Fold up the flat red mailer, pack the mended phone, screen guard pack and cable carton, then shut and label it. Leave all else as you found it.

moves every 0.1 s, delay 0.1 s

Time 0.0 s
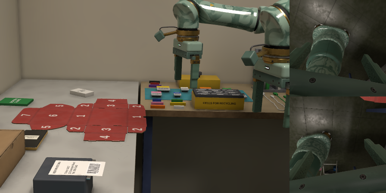C515 R536570560500600500469500595110e608517554 L577570475500600499469501595110e637515435

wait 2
R497500500501497501500
R493500499504492502500
R488499498507487504500
R482497497509483505500
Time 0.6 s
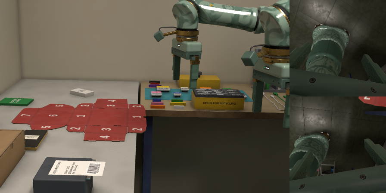C515 R535570560499600503464497593110e607517554 L577571475500600499469501595110e637515435

R476496495511478506500
R471494493514472508500e492499492
R465490489517468509500e492499490
R459485484520463510500e489498491
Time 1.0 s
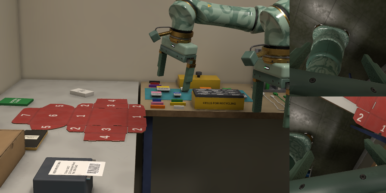C515 R524569557486598517436478574110e604516552 L577571475500600499469501595110e637515435

R453480477523459511500e489497491
R449472468527455512500e488497490
R446465458532452513500e487497489
R446458445536449515500e487496488
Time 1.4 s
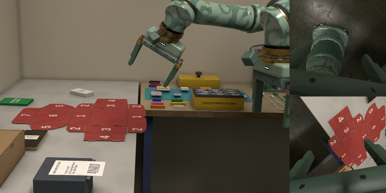C515 R504560547455584531414450512110e599515548 L577571475500600499469501595110e637515435

R449451430540447517500e487495488
R457444415544446520500e486494488
R467440403547446523500e485493490
R477434398546448528500e481490495
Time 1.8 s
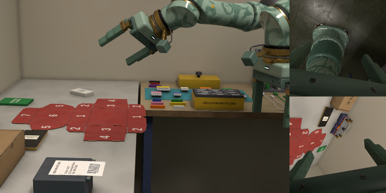C515 R483540518416550520455454424110e592512542 L577571475500600499469501595110e637515435

R486430402541452533500e474486504
R498433410536454534500
R511444417534455533500
R524457425532457533500
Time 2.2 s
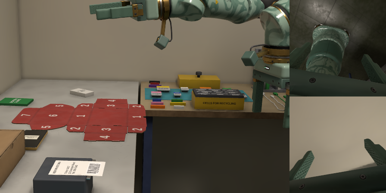C515 R477511475405508469532512406110e581506542 L577571475500600499469501595110e637515435

R534471435531458531500
R540486448532460529500
R542502464532461527500
R542516480533462525500e476472513
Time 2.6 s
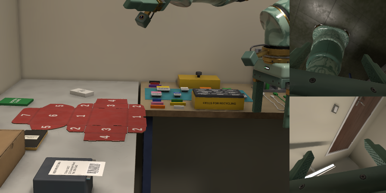C515 R490498446441497419556570457110e567495548 L577571475500600499469501595110e637515435

R539527498534464523500e477469514
R532536516534466521500e480468514
R525540532534468518500e482469514
R517539545534471515500e484470514
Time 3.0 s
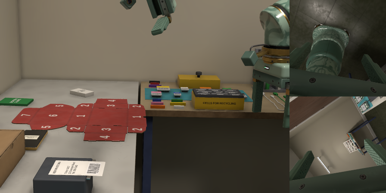C515 R507509444486529405530592524110e558483553 L577571475500600499469501595110e637515435

R510534554533473512500e487470511
R504523554531476510500
R498508546528480508500
R493497538525484507500
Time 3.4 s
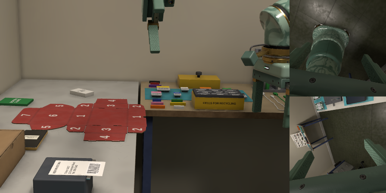C515 R511523465510570429492571570110e552470558 L577571475500600499469501595110e637515435

R490491534524486507500e491477492
R487488533522488507500e493480492
R486485531520491506500e494481493
R487484529518493506500e495482495
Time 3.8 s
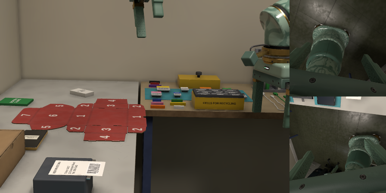C515 R507521481512591461468541585110e548460556 L577571475500600499469501595110e637515435

R488485526516495505500e496484495
R488485523514496505500e497486496
R490487518512497504500e499489497
R493490513509498503500
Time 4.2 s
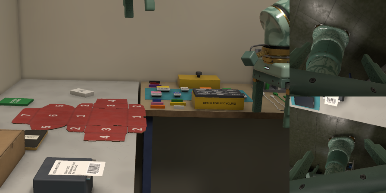C515 R501515493506599484458517589110e546453554 L577571475500600499469501595110e637515435

R496493509505498502500
R498496505503499501500
R500498502501500500500
hold
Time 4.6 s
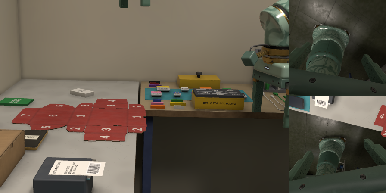C515 R498511497503600494455507589110e546451554 L577571475500600499469501595110e637515435

hold
R500500499500500500460 L490485489500499500495
L479471477501498500490
L475466473502498501500
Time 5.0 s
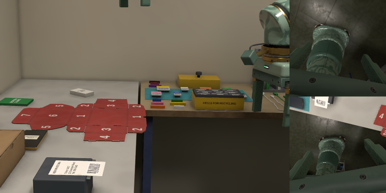C515 R498511497503600494455507589108e546451553 L575568473500600499468501595105e637515434

L474466473501498501495
L475466473500497500500
L475467474501497500495e481492499
L475467474501498500500e479491498
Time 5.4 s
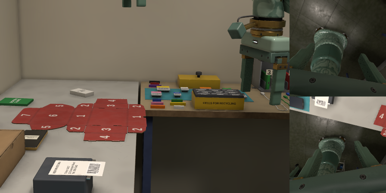C515 R498511497503600494455507589070e546451553 L564553461499600502464498593095e631513433

L475466473500498500495
L475466473500498501500
L475467474501498501495e474484489
L476467475501497500500e471480472
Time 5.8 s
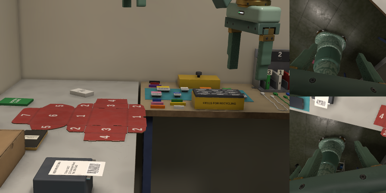C515 R498511497503600494455507589070e546451553 L553538449498600503462496592085e621508434

L475467473501497500495e470476461
L475466472501498501500e471471457
L475466473501498501495e473466457
L476466474501498500500e475462461
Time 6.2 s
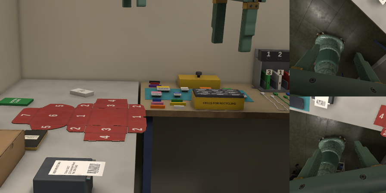C515 R498511497503600494455507589070e546451553 L542524437498600505458495591075e608497418

L478469476501498500500e479462468
L486480485e489476482
L496493495501499501500
hold
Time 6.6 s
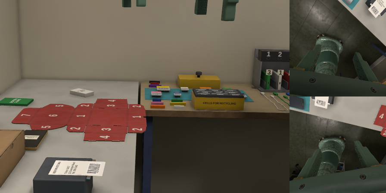C515 R498511497503600494455507589070e546451553 L533511427497600506456494589070e600483405

hold
hold
hold
R501500500 L500501500
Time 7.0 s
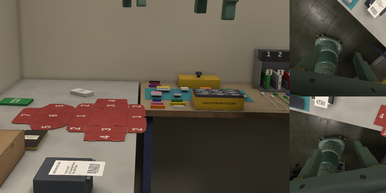C515 R498511497503600494455507589070e546451553 L533511427497600506455493589070e600483405

R501503500e500506500 L500503500e499498493
R501507501e500511500 L501507500e499498487
R501512500e500515500 L501511500e498502487
R500515500e500518500 L500515500e498507489
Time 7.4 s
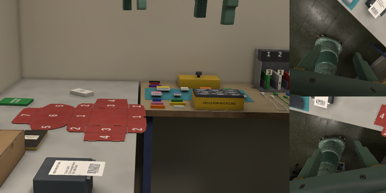C515 R498514497503600494455507589070e546453553 L533514427497600506455493589070e600483402

R500518500e499521500 L500519500e498511490
R500521500e499523500 L501522500e499513491
R501525500e500525499 L501524500e500515492
R501523500e500523499 L501522500e499514494
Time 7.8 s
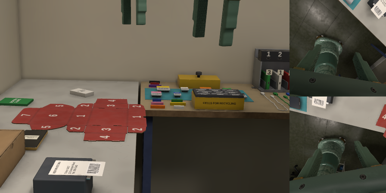C515 R498523497503600494455507589070e546462553 L533523427497600506455493589070e600487398

R501518500e499519500 L500518500e498513495
R500516500e499518500 L500517500e498513495
R500517500e499519500 L501517500e498514495
R501519500e499520500 L501518500e498515496
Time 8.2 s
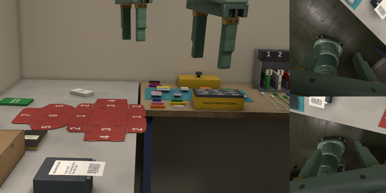C515 R498532497503600494455507589070e546471554 L533532427497600506455493589070e599493395

R501517500e499519501 L500517500e498514496
R501516500e498518501 L500516500e498514496
R500517500e498518501 L501517500e498515496
R500518500e498519501 L501518500500500499500e498515496
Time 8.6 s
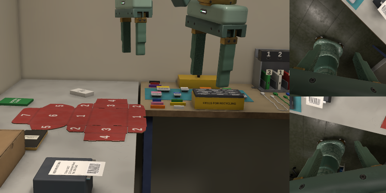C515 R498540497503600494455507589070e545480554 L533540427497600506455493589070e599500393

R501518500e498520501 L500518500e497515496
R501520500500500499500e498522501 L500520500e498517495
R500522500e498523501 L501522500e499519495
R500521500e498522501 L501520500e498518495
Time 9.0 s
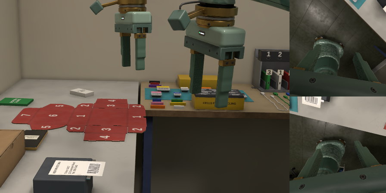C515 R498549497504600494455507589070e544489555 L533549427497600506455493589070e598507391

R501519500e498521502 L500519500e498516495
R501518501e498520503 L500518500e498516495
R500518501e497520503 L501518500e498516495
R500520500e497521502 L501520500e498517494
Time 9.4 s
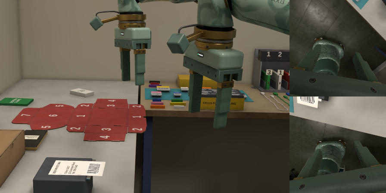C515 R498557497504600494456507589070e543498555 L533557427497600506455493589070e597514389

R501522500e497522502 L500521500e498518494
R501521500e497522502 L500521500e497518495
R500518500e497521502 L500519500e497516495
R500518500e497520502 L501519500e497516494
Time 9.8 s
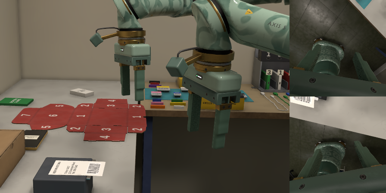C515 R498567497504600494456507589070e542508556 L533567427497600506455493589070e596522387

R501519500e496520503 L501519501e497516494
R501520500e496521503 L501519500e497517494
R500520500e496521503 L501520500e497517494
R501520500e496521503 L500520500e496516494
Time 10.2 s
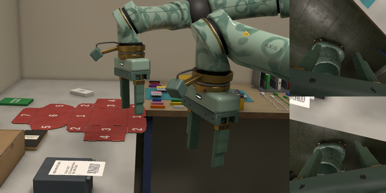C515 R498576497504600494455507589070e541517558 L533575427497600506455493589070e595529384

R501520500e496521503 L500519500e496515494
R500519500e496520503 L501518500e496514493
R500517500e496520504 L501518500e496513493
R501515500e496518504 L501516500e495512493
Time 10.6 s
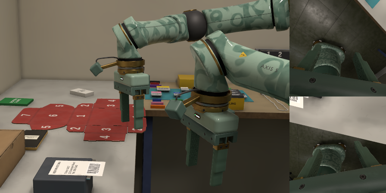C515 R498584497504600494456507589070e539526559 L533584427497600506455493589070e593536381

R501511500e496515504 L500511500e495509493
R501508501e497510503 L500507500e496503495
Le498498497
R501500500500500501500
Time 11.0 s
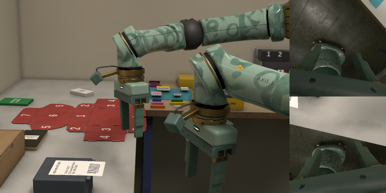C515 R498589497504600494456507589070e537533560 L533589427497600506455493589070e591540378

hold
hold
hold
hold
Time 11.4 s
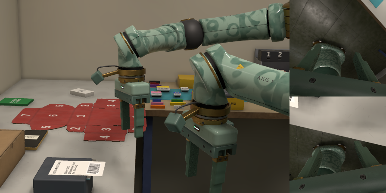C515 R498589497503600494455507589070e537533561 L533589427497600506455493589070e591539378

B501499499
L501500500 B502495497
B505489494
B507483491
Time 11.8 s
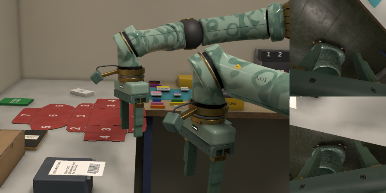C515 R497589499503600494456507590070e537533562 L532589429497600507456493589070e590539379

B510478488
B512473485
B514469482
B516464480
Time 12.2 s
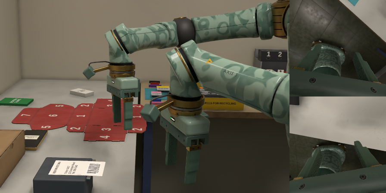C515 R490589514503600494460507591070e533533573 L522589442498600507459493591070e579539389

B517460478
B518456476
B520453474
B521451472
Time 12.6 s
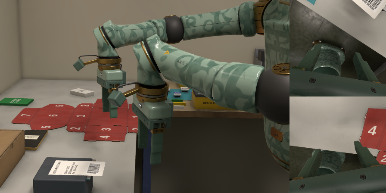C515 R479589540502600494466507594070e526533595 L506589466498600507466493594070e560539408

B522450471
B522449471
L501499500500500501500 B522448471
B522448471
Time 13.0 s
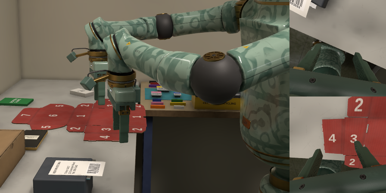C515 R469589573502600493475507596070e520533623 L489589497499600507474493596070e538539434

B522448471
B521450472
B521452474
B520455475
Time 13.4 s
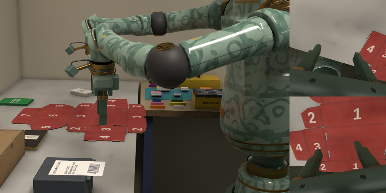C515 R461589607501600493483507598070e517533653 L474589530499600507483493598070e518539463

B518458476
B516461478
B515465481
B513471484
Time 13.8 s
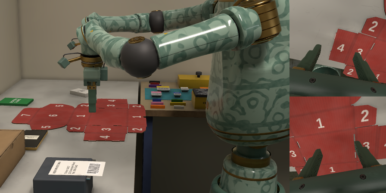C515 R457589635501600493490507599070e516533678 L465589557499600507490493599070e503539488

L500500499 B511476486
B509480489
B507486492
B504492495
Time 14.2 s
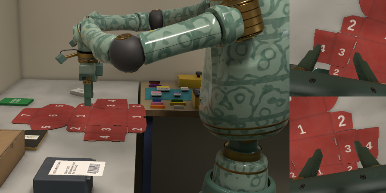C515 R455589651500600493494507600070e516533693 L460589572499600507494493600070e495539503

hold
hold
hold
hold
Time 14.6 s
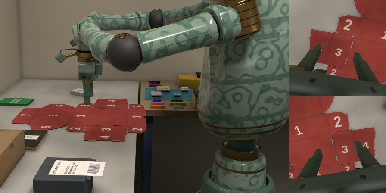C515 R455589652500600493495507600070e516533695 L460589574499600507494493600070e493539506

R499503501500500500495 L499503501500500500495
R492518504 L490518504
R484535507500501500492 L480534507500501500492
R480544509 L476543508
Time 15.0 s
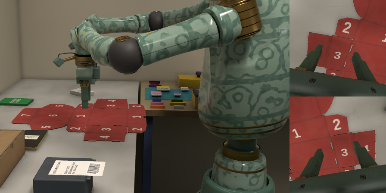C515 R453594654500600493495507600060e515535694 L456594575500600507495493600060e493541508

R482543509500501500500 L477543508500501500500
R490535505 L487536506500501501500
R497527500 L496527504
R500519498 L500519502
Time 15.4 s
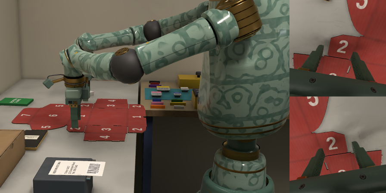C515 R446612656501600493496507600060e513543686 L449611578500600507496493600060e494550518

R501513498 L500513501
R500506499 L500507501
hold
hold
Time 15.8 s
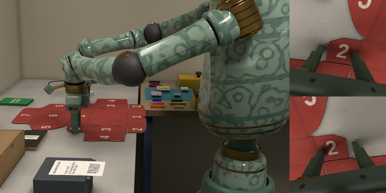C515 R446616656500600493496507600060e513546683 L448615579499600506496494600060e495552521

R500503496 L501503505
R501502492 L500502508
R501502490 L500501510
R500500492 L500500509
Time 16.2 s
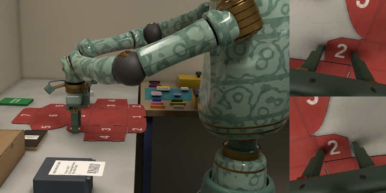C515 R447616654500600495497505600061e512546683 L448615580500600505496495600061e495552522

R500495492 L501495506
R500489494 L501488504
R501481492495500500500 L501480507505501500500
R501476489492500500500 L501476510508500500500
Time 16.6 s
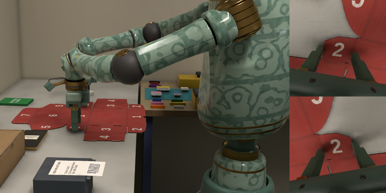C515 R446613653501600494497506600061e512545683 L448612581500600506496494600061e495551523

R501475484487500500500 L501475515512500500500
R501476480484499500500 L501476520516500500500
R501480473482499500500 L501479526518500500500
R501485468482500499493 L501485531517501500493
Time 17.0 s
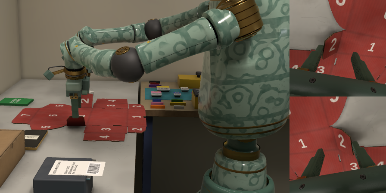C515 R447602648501597477496523597061e513542687 L448601587499597523496477597061e494549518

R501497464486500499500 L500496535513501500500
R501510464491500499480 L500508535509500499480
R501522471 L500521528
R500523479498500500492 L500524520502500500492
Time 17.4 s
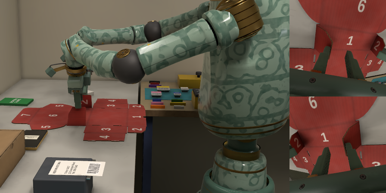C515 R447601634502592462497538592034e512544684 L447600601499592538497462592034e495551523

R502521486501500501500 L502522514499500501500
R502521491503500501500 L502520509497500501500
R501517495503500500500 L500517506497500500500
R500511498503500500500 L500512503498499500500
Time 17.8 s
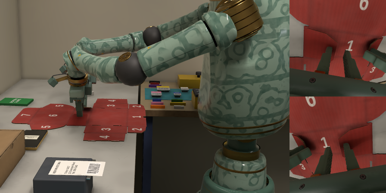C515 R448611628501593464497536593026e512549679 L448610606499593536497464593026e496554532

R500505499
R500501500 L501500499499500500500
R500487503 L501486496
R500470508501500500500 L500470492499500500500
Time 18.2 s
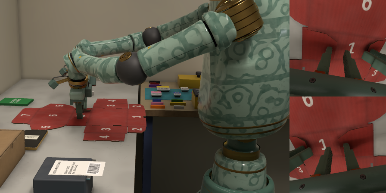C515 R448612628501594466497534594026e511550677 L448611606499594534497466594026e497555534

R501462513502500500500 L500462486497500500500
R502465519504500500503 L502464480495500500503
R505474526507500500500e502479518 L506473474493500499500
R511482532509500500510 L513482468491500499510
